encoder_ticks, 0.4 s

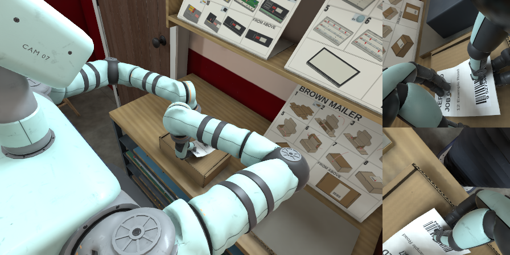R joints 86 34 -82 118 102 -102 -46, 395 -29 949, 74 0 -67, -67 0 -74, 0, tips 13 35 104, 17 43 105, 4 43 105. L joints 69 36 -63 104 86 -81 44, 445 -3 942, -7 13 -99, -52 84 14, 54, tips 13 -5 105, 17 -72 105, 3 -72 105. Torso joints 277. Base. Camera 43 -311 1536, 52 45 -72, 71 -70 7
3025,2440,1116,3391,3208,893,1521,0,13,35,104,17,43,105,4,43,105,2833,2463,1333,3236,3026,1126,2548,54,13,-5,105,17,-72,105,3,-72,105,277,0,0,2048

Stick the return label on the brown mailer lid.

3028,2441,1117,3391,3212,893,1521,0,13,34,104,17,44,105,4,44,105,2832,2459,1328,3228,3028,1123,2545,57,13,-5,105,18,-75,106,3,-75,106,277,0,0,2048
